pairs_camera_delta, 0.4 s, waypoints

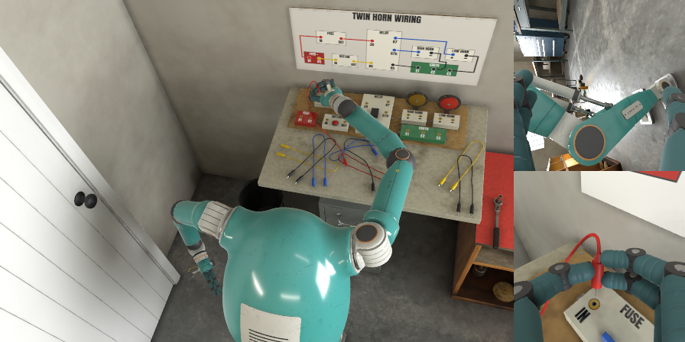R 243 -336 1897, -37 -48 79, 84 -53 6, 5, tips 0 -13 130, 12 9 132, -12 9 131. L -166 510 1996, 46 86 -22, -5 27 96, 126, tips 0 75 145, 12 -74 147, -12 -74 147. Base. Camera 2340, -16 -56 -82

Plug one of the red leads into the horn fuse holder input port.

R: position x=+0 y=+0 z=+1 rotation rx=-0.6 ry=-0.9 rz=+2.0 grip=-5 thumb thumb_x=+0 thumb_y=+6 thumb_z=-3 index index_x=+0 index_y=-7 index_z=-4 middle middle_x=+0 middle_y=-5 middle_z=-3 | L: position x=+0 y=+0 z=+0 | base forward=+0 left=+0 turn_left=+0.0
